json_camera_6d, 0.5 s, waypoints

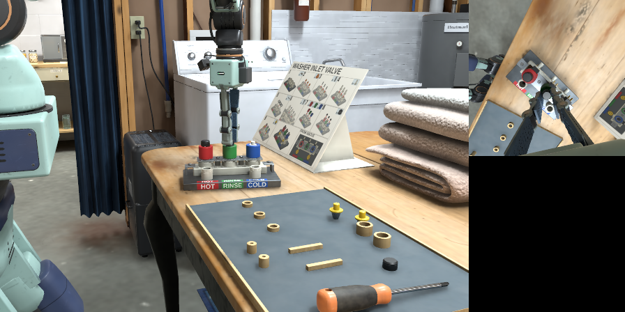R -11 -51 1139, 0 97 25, 40 -23 89, 21. Camera 1112, 0 -97 -25
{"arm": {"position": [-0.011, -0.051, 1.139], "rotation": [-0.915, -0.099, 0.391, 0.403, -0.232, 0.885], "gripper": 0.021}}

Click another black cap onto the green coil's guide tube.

{"arm": {"position": [-0.010, -0.040, 1.142], "rotation": [-0.915, -0.099, 0.391, 0.403, -0.229, 0.886], "gripper": 0.013}}
